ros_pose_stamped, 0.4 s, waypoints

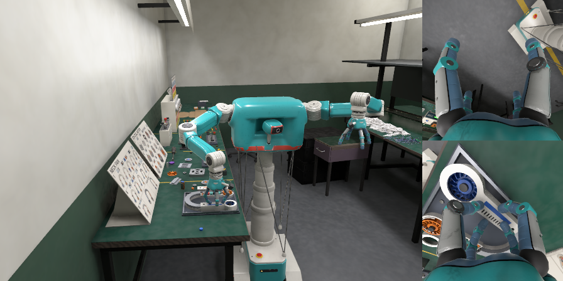R 536 -334 846, 0 1 -100, 3 -100 -1, 44, tips 0 -28 121, 21 0 120, 0 29 121, -21 0 120. L 391 361 1071, 0 0 -100, 0 -100 0, 126, tips 0 73 123, 73 0 123, 0 -73 123, -73 0 123. Base. Camera 1727 -372 1516, -96 2 -30, 2 100 -2
right_pose: {position: {x: 0.5361, y: -0.3340, z: 0.8458}, orientation: {x: -1.000, y: -0.013, z: -0.001, w: 0.003}}
right_gripper: {position: 0.0440}
right_thumb: {thumb_x: 0.0000, thumb_y: -0.0283, thumb_z: 0.1210}
right_index: {index_x: 0.0209, index_y: 0.0000, index_z: 0.1199}
right_middle: {middle_x: 0.0000, middle_y: 0.0291, middle_z: 0.1205}
right_ring: {ring_x: -0.0206, ring_y: 0.0000, ring_z: 0.1200}
left_pose: {position: {x: 0.3908, y: 0.3607, z: 1.0713}, orientation: {x: 1.000, y: 0.001, z: 0.000, w: 0.000}}
left_gripper: {position: 0.1261}
left_thumb: {thumb_x: 0.0000, thumb_y: 0.0727, thumb_z: 0.1231}
left_index: {index_x: 0.0728, index_y: 0.0000, index_z: 0.1231}
left_middle: {middle_x: 0.0000, middle_y: -0.0728, middle_z: 0.1231}
left_ring: {ring_x: -0.0728, ring_y: 0.0000, ring_z: 0.1231}
base: {forward: 0.0000, left: 0.0000, turn_left: 0.000}

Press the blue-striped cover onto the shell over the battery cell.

right_pose: {position: {x: 0.5353, y: -0.3362, z: 0.8454}, orientation: {x: -1.000, y: -0.008, z: 0.003, w: 0.001}}
right_gripper: {position: 0.0476}
right_thumb: {thumb_x: 0.0000, thumb_y: -0.0321, thumb_z: 0.1233}
right_index: {index_x: 0.0308, index_y: 0.0000, index_z: 0.1227}
right_middle: {middle_x: 0.0000, middle_y: 0.0307, middle_z: 0.1232}
right_ring: {ring_x: -0.0308, ring_y: 0.0000, ring_z: 0.1230}
left_pose: {position: {x: 0.3927, y: 0.3597, z: 1.0714}, orientation: {x: 1.000, y: 0.001, z: -0.001, w: 0.000}}
base: {forward: 0.0005, left: -0.0001, turn_left: 0.001}
